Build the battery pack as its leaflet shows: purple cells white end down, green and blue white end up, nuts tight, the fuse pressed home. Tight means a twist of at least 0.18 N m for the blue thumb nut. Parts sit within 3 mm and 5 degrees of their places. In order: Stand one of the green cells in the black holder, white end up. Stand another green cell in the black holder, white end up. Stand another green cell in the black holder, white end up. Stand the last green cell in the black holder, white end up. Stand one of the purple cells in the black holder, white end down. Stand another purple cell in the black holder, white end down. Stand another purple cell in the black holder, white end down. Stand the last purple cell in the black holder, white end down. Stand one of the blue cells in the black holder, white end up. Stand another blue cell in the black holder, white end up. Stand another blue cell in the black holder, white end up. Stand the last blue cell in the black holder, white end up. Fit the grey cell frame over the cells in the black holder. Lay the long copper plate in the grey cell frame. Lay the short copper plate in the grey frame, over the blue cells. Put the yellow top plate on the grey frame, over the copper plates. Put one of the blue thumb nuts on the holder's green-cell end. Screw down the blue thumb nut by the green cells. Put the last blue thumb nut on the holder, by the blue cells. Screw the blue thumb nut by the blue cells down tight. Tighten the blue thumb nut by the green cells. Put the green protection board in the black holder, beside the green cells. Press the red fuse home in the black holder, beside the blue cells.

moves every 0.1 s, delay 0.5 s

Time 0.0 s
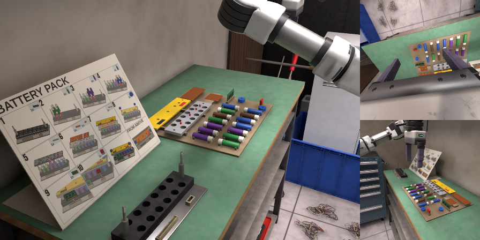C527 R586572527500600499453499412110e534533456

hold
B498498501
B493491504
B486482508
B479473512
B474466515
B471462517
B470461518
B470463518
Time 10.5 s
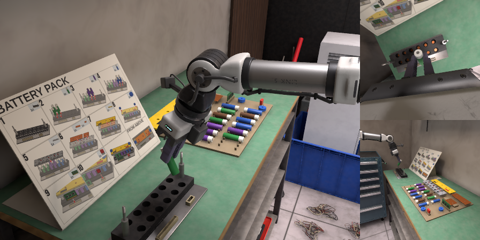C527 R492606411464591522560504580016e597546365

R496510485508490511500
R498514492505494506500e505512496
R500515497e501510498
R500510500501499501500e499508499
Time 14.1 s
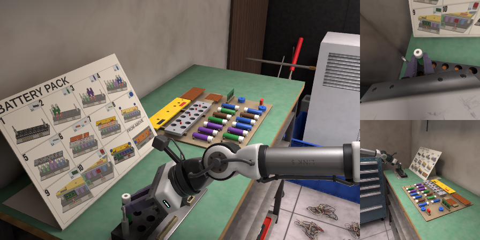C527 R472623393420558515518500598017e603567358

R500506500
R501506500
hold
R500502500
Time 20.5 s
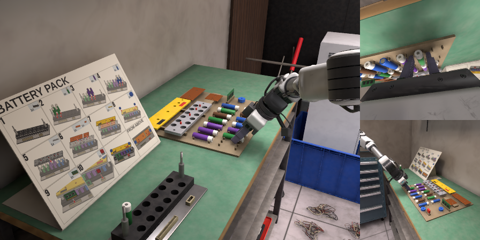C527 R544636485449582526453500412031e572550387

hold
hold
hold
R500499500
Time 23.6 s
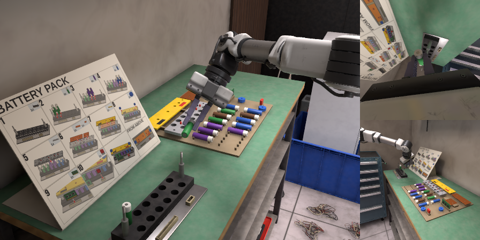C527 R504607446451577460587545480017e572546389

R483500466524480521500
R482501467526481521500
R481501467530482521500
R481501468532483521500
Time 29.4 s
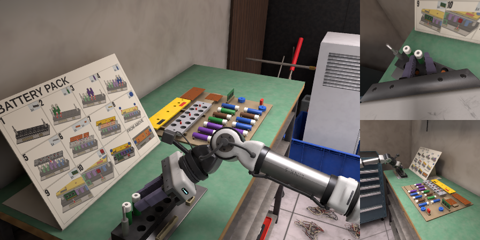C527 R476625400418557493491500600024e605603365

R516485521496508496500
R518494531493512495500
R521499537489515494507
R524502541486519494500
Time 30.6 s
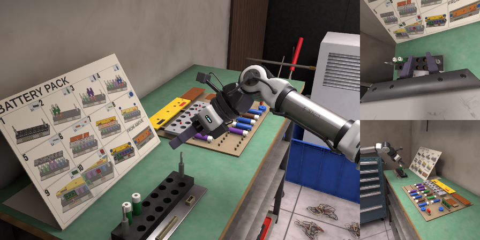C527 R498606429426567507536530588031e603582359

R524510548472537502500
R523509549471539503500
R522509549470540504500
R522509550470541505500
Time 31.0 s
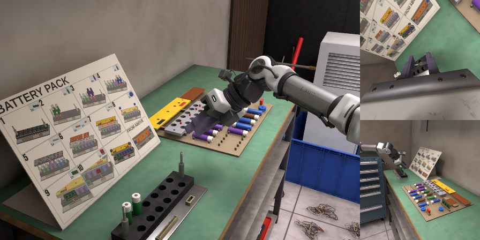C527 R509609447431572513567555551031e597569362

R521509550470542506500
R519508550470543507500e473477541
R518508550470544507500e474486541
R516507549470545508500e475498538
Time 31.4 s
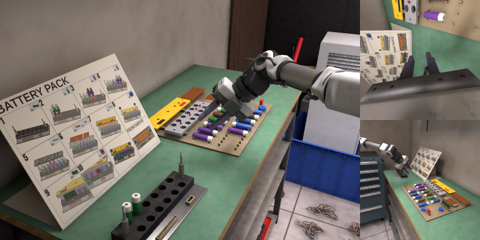C527 R519613467437575518574566485031e587556370

R514507548471545509500e477500540
R512506545474542508500e479505536
R510506540477538508500e484500535
R507509530483529506500
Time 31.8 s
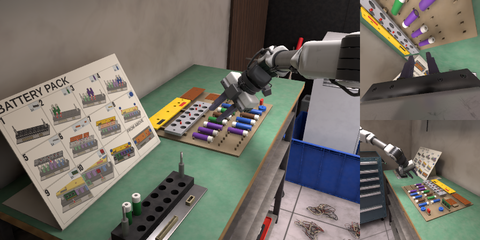C527 R527616487441578522538551423031e575543387

R504513520489520505500
R501517511494511503500
R501520504497505501500
R500519501
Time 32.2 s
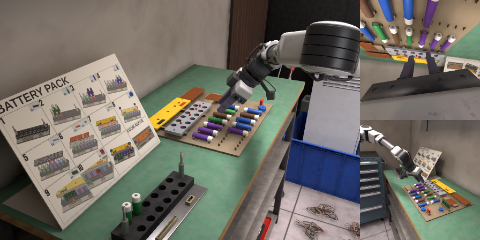C527 R533619506447581526478516404031e565543403

R500515500
R500509500
R500505500
hold
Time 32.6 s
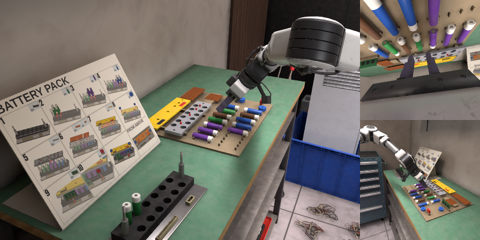C527 R534625514449581527453500412031e562543413

hold
hold
hold
hold
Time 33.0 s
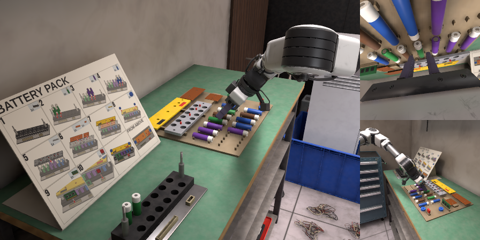C527 R535631514449582527453500412031e560547414

R500502500
R500505500
R500510499
R499513498
R499511498
R500507499
hold
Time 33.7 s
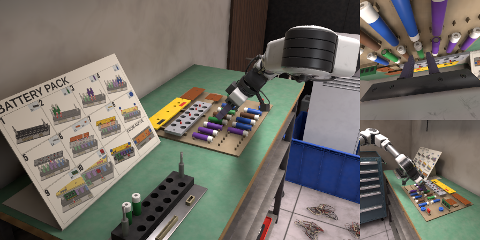C527 R535631514449582527453500412031e560547415

hold
R500500500
R500500500500500500478
hold
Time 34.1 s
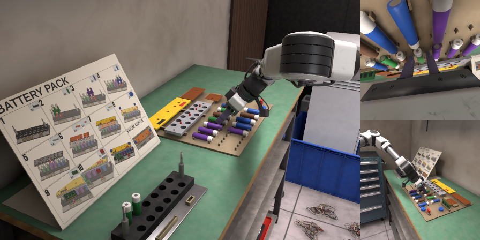C527 R534635513449582527453500412031e559550415

hold
hold
hold
hold
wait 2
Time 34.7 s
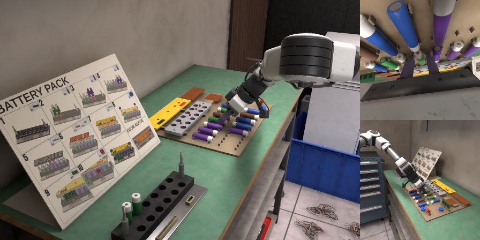C527 R534636513449582527453500412031e559551415

R500499500
R500497500
R500491500
R500486500
R500480499501499500500
R499477498502498500500
R496477491505494499500
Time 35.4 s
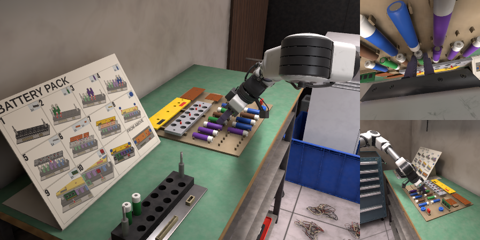C527 R534636513449582527453500412017e559551415

R492478483509488498500
R487480470516479496500
R482481459522472495500
R477481448527468494500
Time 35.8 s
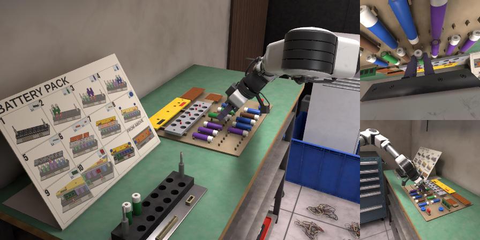C527 R534631513449581528453501412017e560547414

R473481442530465493500
R470482438531464492500
R469483437532465491500e544541446
R468484435532465491500e545541454
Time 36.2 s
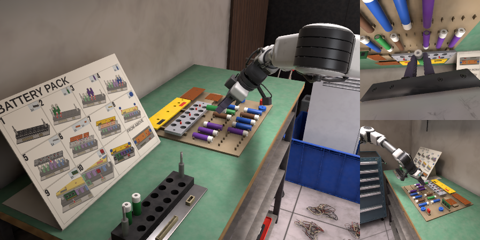C527 R531622506447579529469514406017e564545404

R468485433533465491500
R468487431533466491500
R467488430534466490500
R468490429534466490500
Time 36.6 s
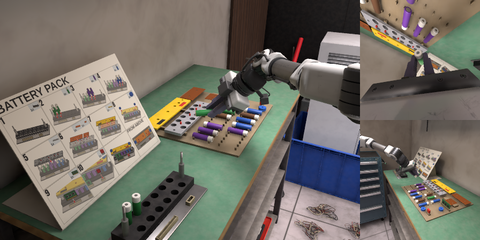C527 R521614484440573532518552417017e578556378

R468492429535466490500
R469494428535467489500
R470496428536467489500
R472498429536467490500
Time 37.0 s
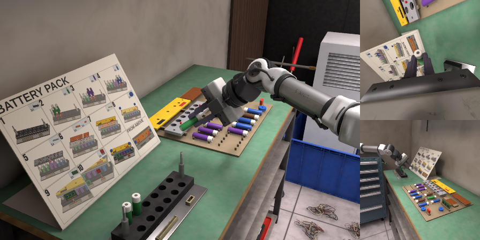C527 R507608457433567533558575467017e596572362

R475501430535468490500
R479504437532471491500
R483507447528475492500
R488514463520482495500
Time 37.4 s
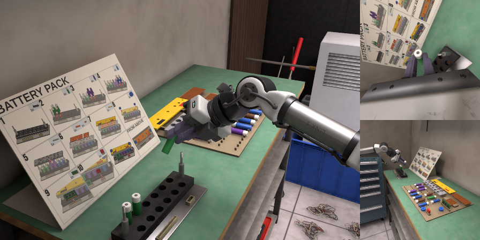C527 R493604428428562531569563535017e608586358

R492520477512488497500
R496527489505494498500
R499531496502498499500
R500529499
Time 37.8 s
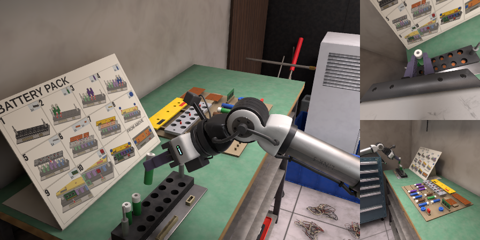C527 R482604400424559528548522585017e610594358

R500523500
R500514500
R501507500
R500502500
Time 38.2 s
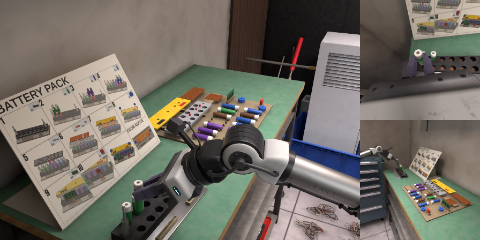C527 R478612389423558525531500595017e611600360

hold
R500500500
hold
hold
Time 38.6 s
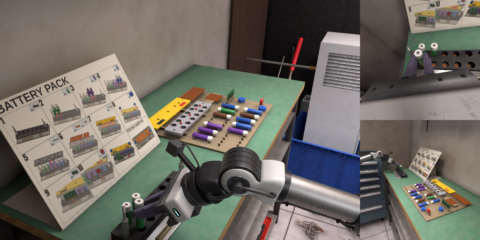C527 R478622388423558525531500595017e612605362

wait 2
R501501501
R501502501
R501504500
R501505500
R500506500
R500506500
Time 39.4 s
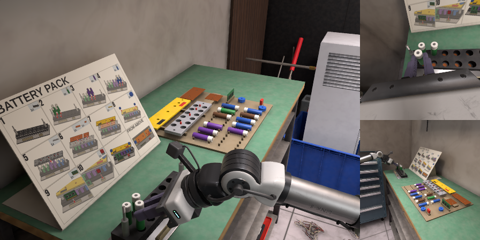C527 R479622388423558525531500595017e612605362

R500507500
R500506500
R500506500
R500505500
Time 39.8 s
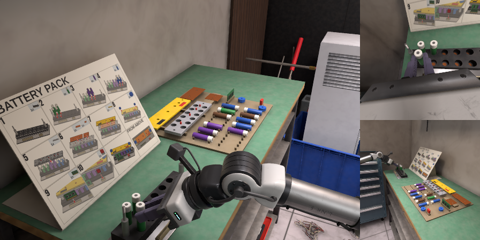C527 R479624389423558525531500595017e613606362

R500504500
hold
hold
R500503500500500500510
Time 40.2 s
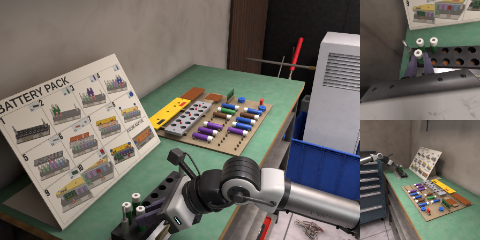C527 R479626389423558525531500595017e613608363

R500503500500500500507
hold
hold
hold
hold
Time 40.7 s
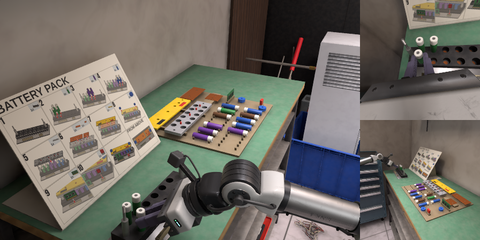C527 R479627389422558525531500595017e613608363

hold
hold
hold
R501498500
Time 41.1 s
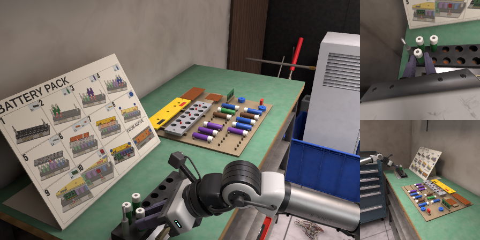C527 R479628389422558525531500595024e613609363

R501496500
R503491499
R505486498
R507479498
R509474499499500499500
R512475502498501498500
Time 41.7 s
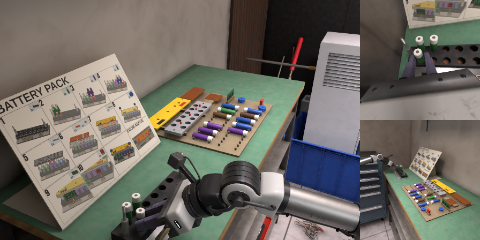C527 R479628389422558525531500595024e613609363

R515480507495502497500
R521489518492504494500
R526497530488506490500
R531502542486507486500
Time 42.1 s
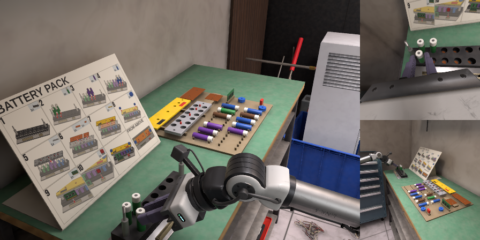C527 R481622388422558525531500595024e614606362

R534504550485508483507
R534505556485508482500
R532505559487507481500
R529504562489505481500
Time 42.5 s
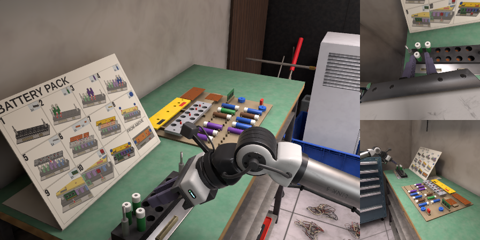C527 R487614391426563523534505594024e616600358

R527503563490504480500
R525502565491503480500
R523502566492502481500
R522502567493501481500
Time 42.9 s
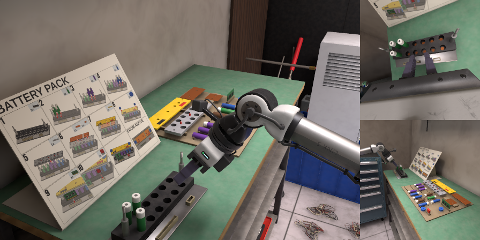C527 R501615410443581515546516588024e611588357

R520501568494500481500
R520500570494498481500
R519500571494497481500e456478567
R519500572494497481500e463468572
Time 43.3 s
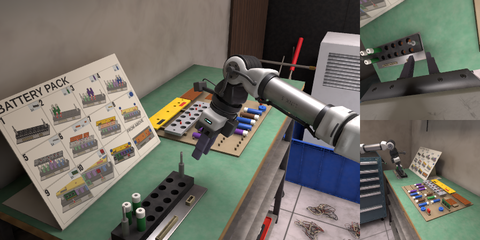C527 R513617435468595504555515582031e591575366

R518499573494496482500e470470577
R518499575493495483500e477482582
R518499575493495483500e484487588
R519499575493496483500e493491591
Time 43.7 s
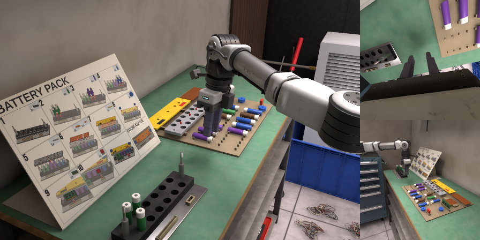C527 R522617463494600494558509581031e570568388

R519498574493496483500e502500593
R519501566493496485500e509507588
R516504555494497488500e515511577
R511509538496498492500
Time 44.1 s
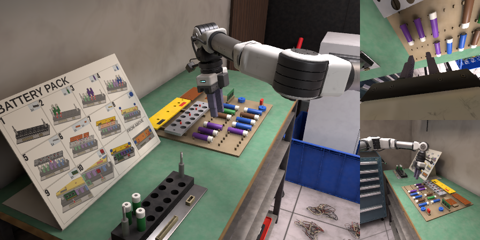C527 R530617492520597484554502584031e557558420

R506515523498498496500
R502522510499499498500
R500524504
R500522501
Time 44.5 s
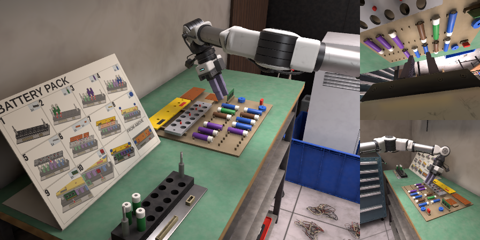C527 R538617522544587476549500587031e557557458

R500517500
R500511499
R500505500
R499501500
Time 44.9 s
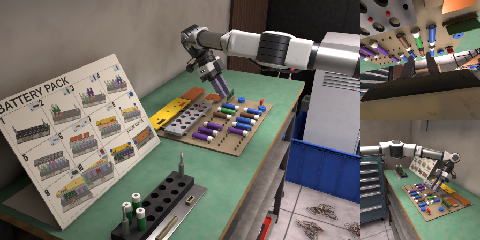C527 R541622533551582473547500588031e562563475

hold
hold
hold
R500500500
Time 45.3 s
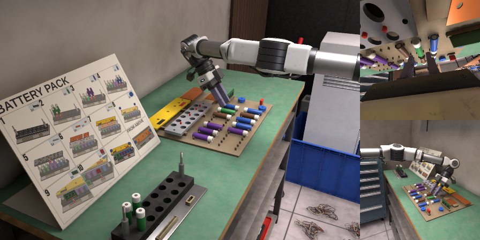C527 R541629533551581473547500588031e562568476

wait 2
R500501500
R500503500
R500507500
R499510500
R499512500
R499512501
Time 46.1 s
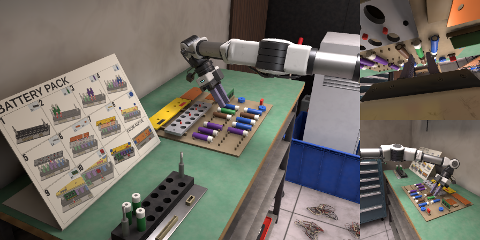C527 R541630533551582473547500588031e562568476

R500508501
R500504501
hold
hold
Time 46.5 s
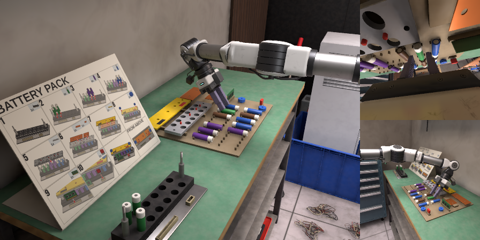C527 R541633533551582473547500588031e562569476

R500500500500500500478
hold
hold
hold
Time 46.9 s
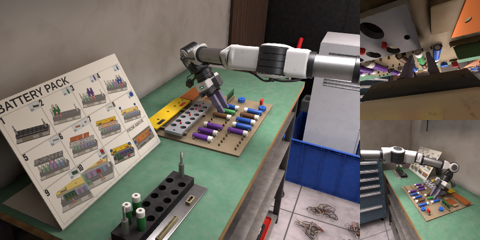C527 R541636533551582473547500588031e563571477

hold
hold
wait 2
R500499500
R500497500
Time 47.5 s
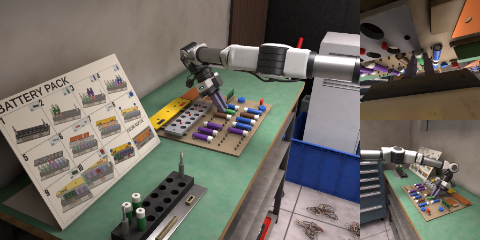C527 R541636533551582473547500588017e563571477

R500492500
R500486500
R500480500
R499476498500500501500
R497476493499499502500
R493478486499499505500
R487482474499498510500
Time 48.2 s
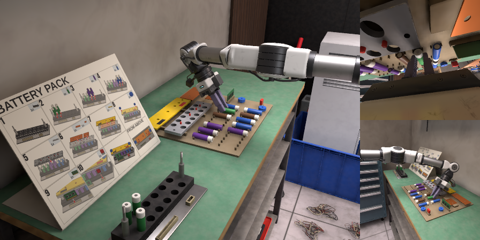C527 R541635533551582473547500588017e563570477

R480484461500496515500
R474485448500494519500
R470485441500494521500
R468484437500494523500e505459433
